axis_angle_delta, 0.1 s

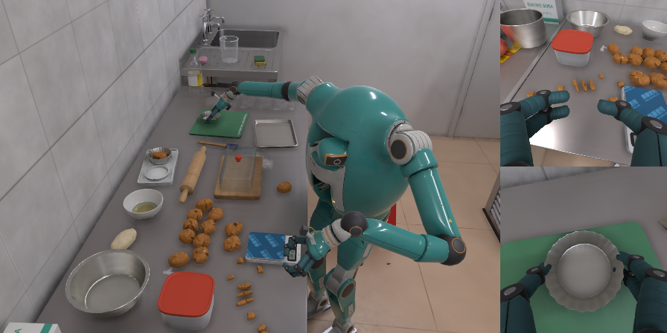R 121 -891 34, 42 -47 -77, -76 -65 -1, 94, tips 0 -57 146, 12 56 147, -12 52 147. L 493 241 152, 66 -42 -62, -54 -84 0, 36, tips 0 27 129, 12 -26 131, -12 -26 131. Base. Camera 1047 907 1078, -45 -69 -56, -84 55 -1

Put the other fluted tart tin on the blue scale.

right position: 0.0 0.0 0.1; rotation: 0.70 -0.71 0.00 0.2; gripper: 7.9; thumb: 0.0 0.9 0.1; index: 0.0 -1.4 0.0; middle: 0.0 -0.8 0.0
left position: 0.0 0.0 0.0; gripper: 3.5; thumb: 0.0 0.0 0.0; index: 0.0 0.0 0.0; middle: 0.0 0.0 0.0
base: 0.0 0.0 0.0
